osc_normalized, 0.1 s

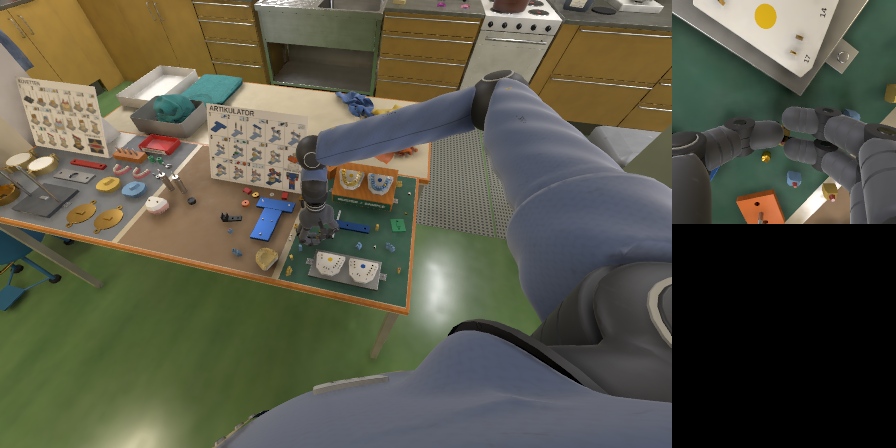R 662 -158 24, 0 1 -100, 7 100 1, 0, tips 0 -12 158, 15 8 159, -15 11 160. Base. Head -20 52. Camera 129 -32 816, 58 -21 -79, -34 -94 0

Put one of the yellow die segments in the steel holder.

[-0.082, -0.018, 0.066, 0.002, -0.001, 0.193, 1.00, 0.000, 0.000, 0.000, 0.000, 0.000, 0.000, 0.000, 0.000, 0.000, 0.000, 0.000, 0.000, 0.000, 0.000]
